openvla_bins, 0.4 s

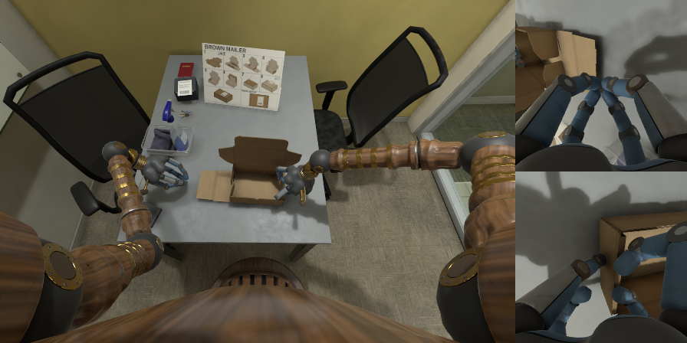R 126 84 1045, -33 42 84, -62 -77 14, 16, tips 0 0 179, 35 0 132, 1 35 132, -34 0 133. L -331 38 1036, 67 38 63, -56 82 11, 10, tips 0 15 179, 15 0 179, 0 -15 179, -15 0 179. Base. Head 1 62. Camera 1005, 0 -47 -89

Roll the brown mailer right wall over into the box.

129 128 128 128 124 130 1 128 128 128 128 128 128 128 128 128 128 128 128 128 128 128 128 128 128 13 128 128 128 128 128 128 128 128 128 128 128 128 128 128 128 128 128
